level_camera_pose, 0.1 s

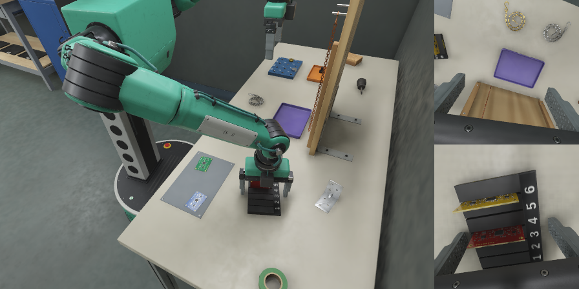R 97 630 441, -1 100 0, 99 1 -11, 110. L 143 333 731, 0 100 0, 34 0 94, 110. Camera 645, -4 70 71, 100 6 0
R524658360499600500599501489110 L536583433500600500534500594110

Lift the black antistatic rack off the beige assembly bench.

R524658360500600500599500489110
